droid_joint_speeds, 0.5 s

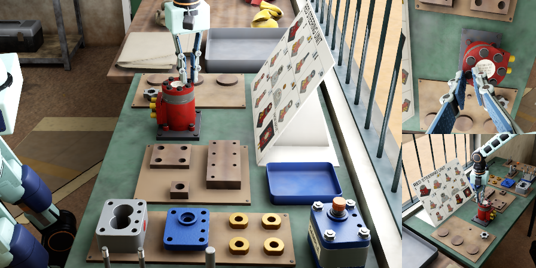R joints -20 32 -18 103 14 47 78, 515 57 968, -1 1 -100, -99 -13 1, 15. Torso joints 401. Base. Camera 314 -1095 1527, 16 83 -53, 98 -21 -2

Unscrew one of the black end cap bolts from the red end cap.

[-0.03, 0.00, -0.04, 0.01, 0.02, -0.01, 0.09, 0.85, 0.000, 0.000, 0.000, 0.000]
